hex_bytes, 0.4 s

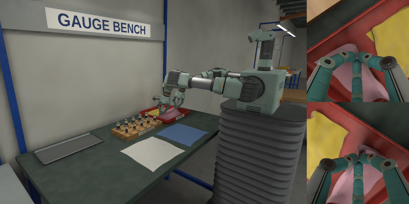R 198 448 1506, -22 95 20, 71 30 -63, 4, tips 0 -9 147, 8 7 147, -9 6 147. L 63 448 1352, -22 95 21, -72 -30 63, 5, tips 0 9 147, 9 -8 147, -9 -7 147. Base. Camera 1372, 0 26 97, 100 0 0

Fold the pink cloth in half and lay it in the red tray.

7FD7CB8C38117F6803FFF80080080080080080080080080080883C8C07F3801803FFF800800800800800800800800800800800800
